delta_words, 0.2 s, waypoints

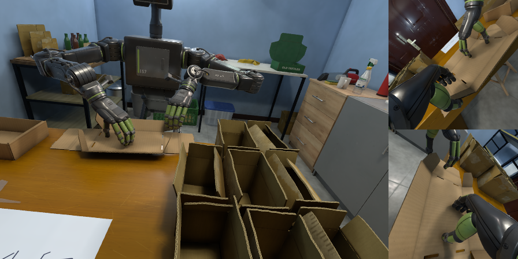R -222 366 598, 1 100 -2, 96 -1 -28, 74, tips 15 2 125, 21 92 125, 4 91 126, -12 91 122, -27 92 108. L -46 340 688, -8 97 -23, 31 25 92, 49, tips 15 -14 125, 21 -77 125, 4 -78 125, -12 -79 122, -27 -81 109. Base. Camera 384, 5 46 89, 99 -11 0

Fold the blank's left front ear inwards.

R left 1 down 10 tipaway 1 open 1t500501501i500500500m499506500r500500500l500501500 L left 4 up 10 near 17 tipnear 1 cw 1 close 3t500497499i500501500m500500500r500501500l500499500 B499500500
